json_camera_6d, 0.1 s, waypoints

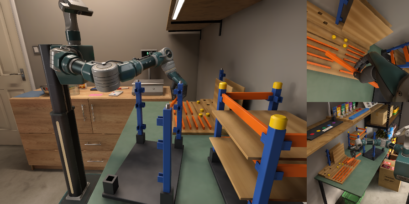R 123 -22 884, -16 92 34, 94 25 -24, 3, tips 15 39 124, 23 56 125, 5 56 124, -10 43 56, -22 42 51. Base. Camera 400, -2 -95 -31
{"arm": {"position": [0.123, -0.022, 0.884], "rotation": [0.308, -0.282, 0.909, 0.937, 0.255, -0.238], "gripper": 0.003, "thumb": [0.015, 0.039, 0.124], "index": [0.023, 0.056, 0.125], "middle": [0.005, 0.056, 0.124], "ring": [-0.010, 0.043, 0.056], "little": [-0.022, 0.042, 0.051]}, "base": [0.000, 0.000, 0.000]}

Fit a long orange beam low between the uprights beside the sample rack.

{"arm": {"position": [0.098, -0.031, 0.835], "rotation": [0.324, -0.274, 0.905, 0.931, 0.265, -0.253], "gripper": 0.000, "thumb": [0.017, 0.057, 0.117], "index": [0.022, 0.048, 0.122], "middle": [0.005, 0.048, 0.120], "ring": [-0.010, 0.043, 0.056], "little": [-0.021, 0.041, 0.052]}, "base": [0.000, 0.000, 0.000]}
